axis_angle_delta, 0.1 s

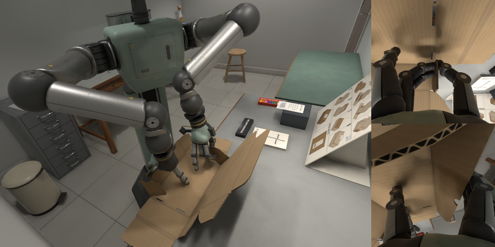R 444 -146 813, -30 15 -94, -87 -45 20, 126, tips 0 -78 145, 23 74 147, 0 74 147, -23 74 147. L 474 24 824, 22 15 -96, -44 89 4, 0, tips 0 14 145, 23 -73 147, 0 -1 138, -23 -2 140. Base. Camera 938 -311 1388, -72 38 -58, 51 85 -9

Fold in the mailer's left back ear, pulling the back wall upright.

right position: 0.0 -0.2 -0.9; rotation: -0.51 0.86 -0.06 3.1; gripper: 12.6; thumb: 0.0 -0.4 -0.2; index: 0.0 0.0 0.1; middle: 0.0 0.0 0.1; ring: 0.0 0.0 0.0
left position: 0.5 0.2 0.7; rotation: -0.47 0.88 0.05 10.1; thumb: 0.0 -2.3 -1.4; index: 0.0 -0.1 0.0; middle: 0.0 0.6 -0.3; ring: 0.0 1.1 -0.6
base: 0.0 0.0 0.0
